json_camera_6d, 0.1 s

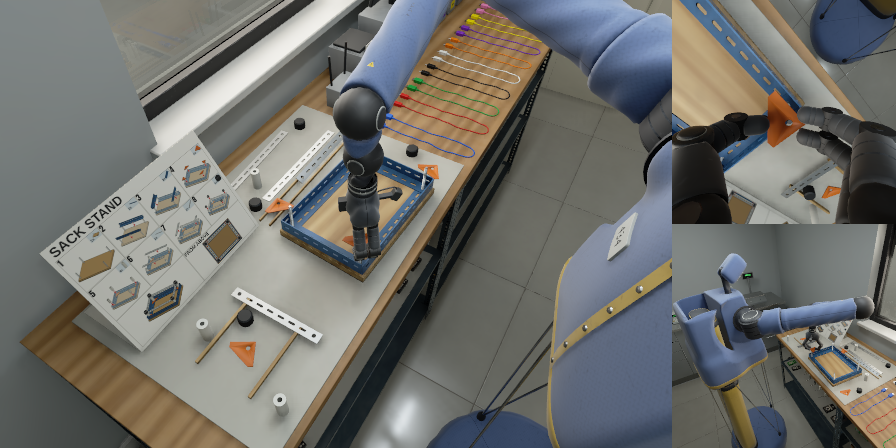R 57 40 1097, 2 63 77, 16 76 -63, 32, tips 0 -29 158, 15 25 160, -15 27 160. Base. Camera 987, -2 -64 -77
{"arm": {"position": [0.057, 0.040, 1.097], "rotation": [0.986, -0.142, 0.086, 0.164, 0.760, -0.629], "gripper": 0.032, "thumb": [0.000, -0.029, 0.158], "index": [0.015, 0.025, 0.160], "middle": [-0.015, 0.027, 0.160]}, "base": [0.000, 0.000, 0.000]}

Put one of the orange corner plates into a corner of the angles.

{"arm": {"position": [0.057, 0.044, 1.100], "rotation": [0.986, -0.141, 0.086, 0.164, 0.760, -0.629], "gripper": 0.017, "thumb": [0.000, -0.025, 0.156], "index": [0.015, 0.022, 0.159], "middle": [-0.015, 0.022, 0.159]}, "base": [0.000, 0.000, 0.000]}
